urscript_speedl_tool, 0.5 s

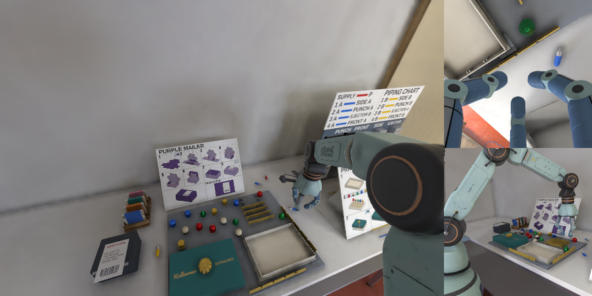R 319 525 436, 0 100 -1, 71 0 70, 28, tips 0 -22 147, 19 11 147, -19 11 147. Base. Camera 1518, 0 51 86, 100 0 0

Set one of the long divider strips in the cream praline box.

speedl(in_tool([0.028, 0.003, 0.083, 0.00, 0.00, 0.69]), a=5)
rq_move(205)
set_thumb([0.000, 0.000, 0.000])
set_index([0.000, 0.000, 0.000])
set_middle([0.000, 0.000, 0.000])
set_base([0.000, 0.000, 0.000])
